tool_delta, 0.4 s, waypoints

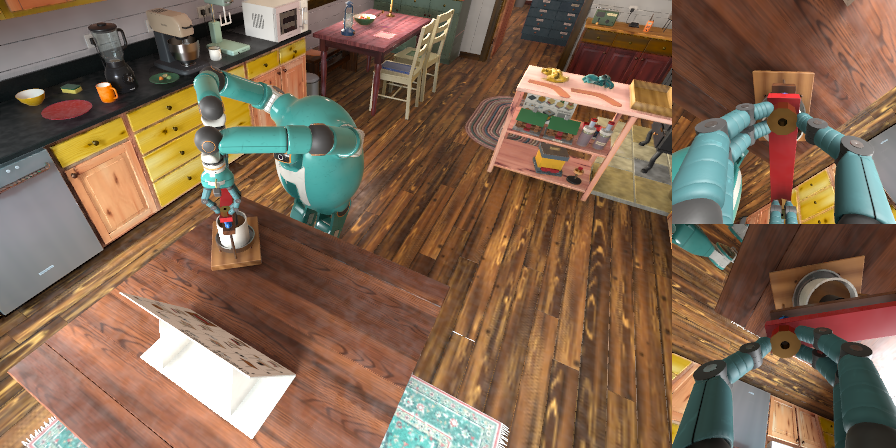R -356 729 1044, 1 100 -1, 10 -1 -99, 23, tips 0 -21 145, 12 19 146, -12 19 146. L -318 729 858, 0 100 0, -98 0 -18, 23, tips 0 20 145, 12 -19 146, -12 -20 146. Base. Camera 1898, 2 67 74, 100 -3 0

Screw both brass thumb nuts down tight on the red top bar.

R502501499500500607485t500520492i500484494m500484494 L498498500500500606485t500479491i500514495m500517494 B500500500
